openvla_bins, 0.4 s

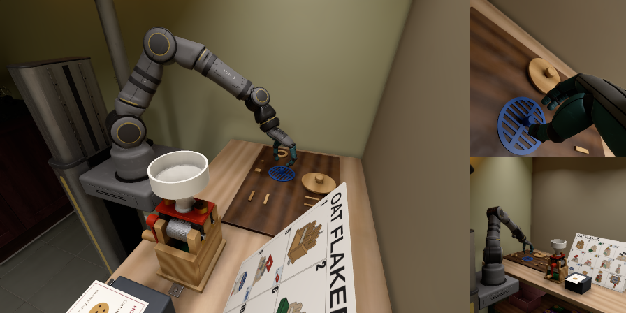R 162 12 733, 2 86 51, 75 33 -58, 34, tips 13 16 105, 17 63 105, 4 63 105. Base. Camera 453, -2 -86 -51

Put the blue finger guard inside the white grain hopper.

128 135 132 128 128 128 77 128 133 128 128 125 128 128 125 128 128 128 128
